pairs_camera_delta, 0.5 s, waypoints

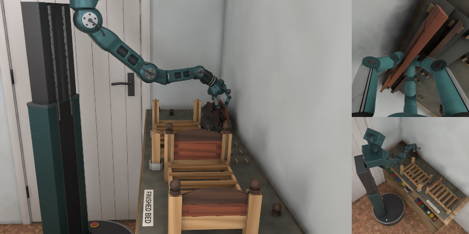R 241 -55 1728, 29 80 52, -95 30 6, 7, tips 0 -22 153, 6 3 151, -6 4 149. Base. Camera 580, 2 -95 -30

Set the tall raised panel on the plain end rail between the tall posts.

position x=-36 y=-51 z=-23 rotation rx=+0.3 ry=+2.1 rz=+0.7 grip=-7 thumb thumb_x=+0 thumb_y=+19 thumb_z=-9 index index_x=-17 index_y=-10 index_z=-13 middle middle_x=+12 middle_y=-7 middle_z=-8 | base forward=+0 left=+0 turn_left=+0.0
